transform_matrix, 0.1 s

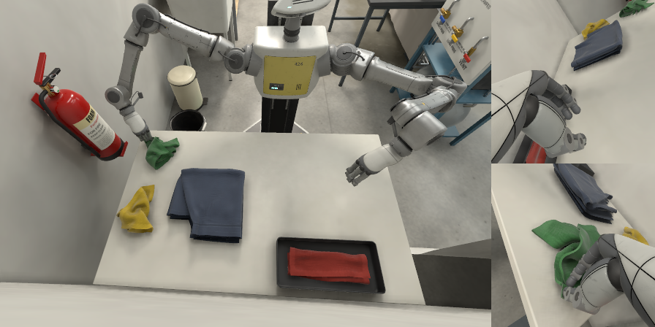R 370 -653 18, 2 1 -100, 79 62 3, 0, tips 17 42 132, 19 58 133, 7 48 69, -11 45 61. L 617 223 193, 5 -9 -99, -47 88 -11, 32, tips 15 -27 134, 25 -75 135, 7 -75 135, -12 -75 131. Base. Camera 991 -107 919, -48 -7 -87, -6 100 -4
right matrix: -0.619 0.785 0.021 0.370 0.786 0.619 0.014 -0.653 -0.002 0.026 -1.000 0.018; gripper: 0.000; thumb: 0.017 0.042 0.132; index: 0.019 0.058 0.133; middle: 0.007 0.048 0.069; ring: -0.011 0.045 0.061
left matrix: -0.880 -0.471 0.051 0.617 -0.474 0.876 -0.093 0.223 0.000 -0.106 -0.994 0.193; gripper: 0.032; thumb: 0.015 -0.027 0.134; index: 0.025 -0.075 0.135; middle: 0.007 -0.075 0.135; ring: -0.012 -0.075 0.131
base: 0.000 0.000 0.000

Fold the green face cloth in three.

right matrix: -0.620 0.784 0.021 0.371 0.785 0.620 0.014 -0.653 -0.002 0.026 -1.000 0.016; thumb: 0.018 0.058 0.126; index: 0.021 0.043 0.127; middle: 0.007 0.049 0.068; ring: -0.011 0.046 0.060
left matrix: -0.881 -0.471 0.051 0.617 -0.474 0.876 -0.093 0.223 -0.001 -0.106 -0.994 0.193; middle: 0.006 -0.075 0.135
